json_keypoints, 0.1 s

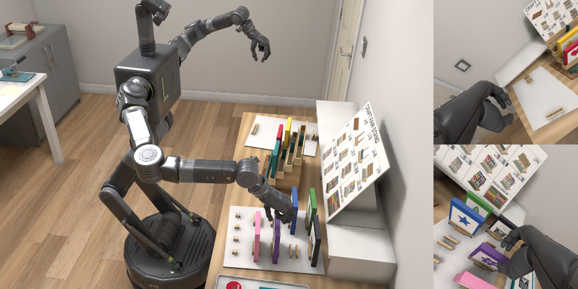R 595 -425 174, 0 1 -100, 99 15 0, 28, tips 15 25 125, 24 68 126, 6 68 125, -10 40 66, -21 39 60. L 369 430 360, 0 0 -100, -100 0 0, 16, tips 15 -31 124, 24 -62 126, 6 -63 125, -10 -40 66, -21 -39 60. Base. Camera 661 -1388 1128, -22 79 -57, 96 26 -1
{"right": {"points": [594.4, -426.0, 294.1, 570.8, -429.0, 174.0, 618.5, -421.7, 174.2], "thumb": [14.7, 24.9, 124.5], "index": [23.8, 68.0, 125.6], "middle": [6.2, 68.4, 125.3], "ring": [-9.9, 40.3, 66.0], "little": [-21.4, 39.0, 59.6]}, "left": {"points": [368.8, 430.0, 480.5, 351.2, 429.7, 360.4, 387.4, 429.5, 360.5], "thumb": [14.8, -31.2, 124.2], "index": [23.7, -62.3, 125.6], "middle": [6.4, -62.5, 125.0], "ring": [-10.0, -40.2, 65.8], "little": [-21.1, -39.2, 59.6]}, "base": [0.0, 0.0, 0.000]}

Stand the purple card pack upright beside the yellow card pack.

{"right": {"points": [595.2, -425.5, 291.4, 571.7, -429.0, 171.3, 619.7, -421.7, 171.5], "thumb": [14.8, 24.1, 124.5], "index": [23.7, 67.3, 125.7], "middle": [6.1, 68.4, 125.3], "ring": [-9.8, 40.5, 65.5], "little": [-21.1, 39.1, 59.1]}, "left": {"points": [368.9, 430.5, 480.3, 351.4, 430.0, 360.3, 387.1, 429.8, 360.4], "thumb": [14.8, -31.3, 124.2], "ring": [-10.1, -40.3, 65.5], "little": [-20.9, -38.7, 59.7]}, "base": [-0.1, -0.1, 0.000]}
